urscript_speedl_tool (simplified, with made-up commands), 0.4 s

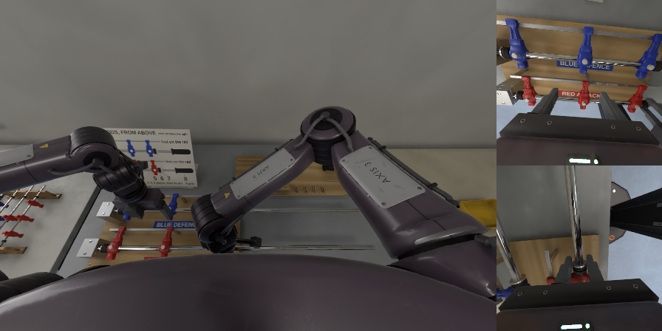R -64 629 89, 0 100 0, 1 0 -100, 27. L -300 542 172, 1 99 -15, 100 -1 0, 80. Base. Head 0 56. Camera 712, 0 83 56, 100 0 0

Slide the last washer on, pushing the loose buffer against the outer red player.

right: speedl(in_tool([-0.001, 0.000, 0.000, -0.01, 0.01, 0.00]), a=5)
right: rq_move(215)
left: speedl(in_tool([0.000, 0.000, 0.000, 0.00, 0.00, 0.00]), a=5)
left: rq_move(69)
set_base([0.000, 0.000, 0.000])
set_head([0.00, 0.00])
